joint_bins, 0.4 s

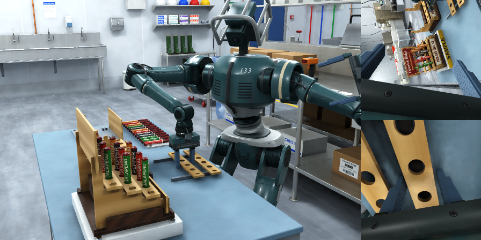R joints 97 23 -115 111 -92 67 27, 379 -61 7, 0 0 -100, 86 -52 0, 48. L joints 21 72 31 82 -44 109 -152, 345 445 366, 28 -90 -34, 14 39 -91, 110. Torso joints 358. Base. Camera 1508 763 567, -77 -58 -26, -59 80 -2

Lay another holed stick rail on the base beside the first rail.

128 128 128 128 128 128 128 67 128 128 128 128 128 128 128 255 128 128 128 128
